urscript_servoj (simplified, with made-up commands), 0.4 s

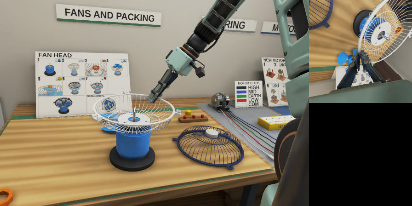R joints 4 33 6 92 36 60 -70, 563 166 188, 1 56 -83, -79 51 34, 6. Torso joints 328. Base. Camera -163 246 447, 93 -11 -36, -9 -99 7
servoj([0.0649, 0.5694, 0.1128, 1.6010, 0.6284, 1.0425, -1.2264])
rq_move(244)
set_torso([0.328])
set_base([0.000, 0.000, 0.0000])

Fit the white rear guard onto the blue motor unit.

servoj([0.0657, 0.5727, 0.1135, 1.6023, 0.6303, 1.0430, -1.2270])
rq_move(255)
